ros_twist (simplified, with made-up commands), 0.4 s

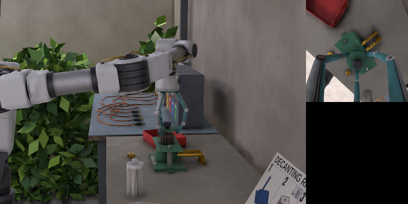R 601 43 972, 0 0 -100, 30 -95 0, 59, tips 0 -34 199, 31 18 199, -32 18 199. Camera 263 -1552 1377, 17 97 -18, 98 -18 0

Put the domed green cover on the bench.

twist: {linear: {x: -0.001, y: -0.005, z: 0.127}, angular: {x: 0.00, y: 0.00, z: 0.00}}
gripper: {position: 0.044}
thumb: {thumb_x: 0.000, thumb_y: 0.000, thumb_z: 0.000}
index: {index_x: 0.000, index_y: 0.000, index_z: 0.000}
middle: {middle_x: 0.000, middle_y: 0.000, middle_z: 0.000}
